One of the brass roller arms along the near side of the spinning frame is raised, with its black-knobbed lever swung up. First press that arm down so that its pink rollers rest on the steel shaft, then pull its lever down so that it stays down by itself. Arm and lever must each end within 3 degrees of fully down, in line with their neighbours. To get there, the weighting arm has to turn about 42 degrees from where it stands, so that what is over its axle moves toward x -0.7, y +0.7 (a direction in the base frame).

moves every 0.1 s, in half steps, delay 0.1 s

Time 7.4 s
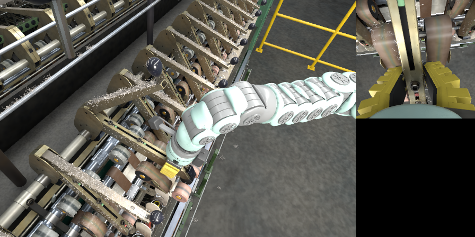C549 R511628322478597507537502593021e560580333

R486564503503502521500e522550502
R482564506505502527500e523550505
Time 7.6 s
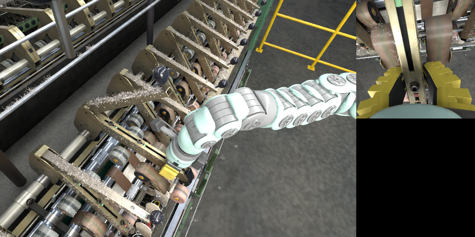C549 R510632322473596507538504592021e562585333

R480558506507502530500e524546503
R477556507510502532500e524542499
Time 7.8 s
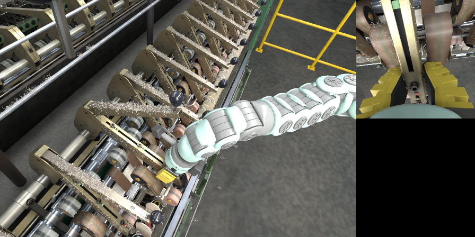C549 R508640323465593510539505592019e564590334

R474556507512502534500
R471552508510500532500
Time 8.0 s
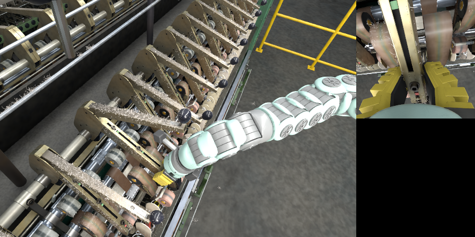C549 R505646324455588514539506592019e567595334

R470546507509498531500
R470540507507498530500
